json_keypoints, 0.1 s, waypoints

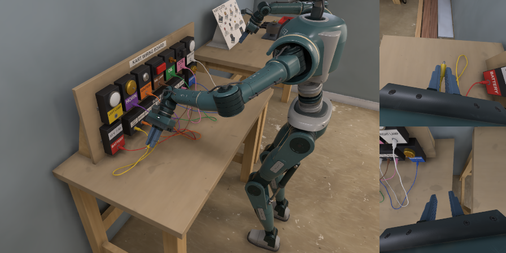R 441 -362 280, 49 13 -86, 26 -96 1, 28. L 460 557 152, 12 66 -74, 98 -19 -2, 12. Base. Camera -104 1259 882, 39 -71 -59, -88 -48 -1
{"right": {"points": [382.5, -377.5, 383.3, 434.6, -339.3, 279.4, 447.1, -385.4, 279.8]}, "left": {"points": [446.0, 477.8, 240.8, 475.4, 553.9, 151.4, 444.3, 559.9, 152.0]}, "base": [0.0, 0.0, 0.000]}

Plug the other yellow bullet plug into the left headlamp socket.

{"right": {"points": [382.2, -377.1, 383.1, 435.1, -339.3, 279.4, 447.2, -385.4, 279.7]}, "left": {"points": [449.1, 479.6, 258.6, 497.5, 543.3, 168.6, 480.3, 553.6, 168.9]}, "base": [0.0, -0.6, 0.000]}
